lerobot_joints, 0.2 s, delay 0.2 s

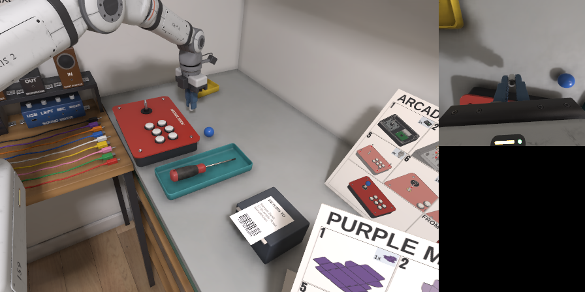R joints -35 71 50 0 58 -161, 658 419 54, 1 1 -100, 27 -96 -1, 13. Torso joints 570. Base. Camera 319 -346 554, 40 66 -63, 88 -48 6
{"j1.pos": -35.0, "j2.pos": 70.8, "j3.pos": 50.2, "j4.pos": 0.2, "j5.pos": 58.2, "j6.pos": -160.8, "grip.pos": 12, "t1.pos": 570.2, "forward.pos": 0.0, "left.pos": 0.0, "turn_left.pos": 0.0}

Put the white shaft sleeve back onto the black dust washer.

{"j1.pos": -39.3, "j2.pos": 57.1, "j3.pos": 69.0, "j4.pos": 0.2, "j5.pos": 53.3, "j6.pos": -156.5, "grip.pos": 0, "t1.pos": 570.1, "forward.pos": -0.2, "left.pos": 0.0, "turn_left.pos": 0.0}
